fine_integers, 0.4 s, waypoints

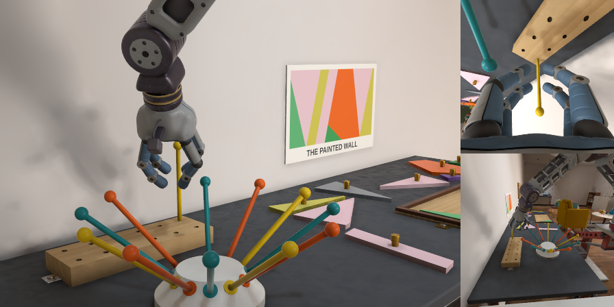R 245 -750 131, -35 -33 -87, 67 -74 1, 17, tips 18 -17 147, 18 16 147, -18 17 147, -18 -16 147. Base. Camera 758 -49 326, -67 -72 -18, -74 68 0
24484,-74960,13132,26823,10223,-6869,1692,1842,-1653,14704,1842,1638,14656,-1842,1690,14660,-1842,-1642,14665,0,0,0

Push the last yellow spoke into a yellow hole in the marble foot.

22200,-77308,10682,26857,10276,-6948,1683,1842,-1662,14704,1842,1618,14664,-1842,1679,14693,-1842,-1654,14713,-4,-2,0
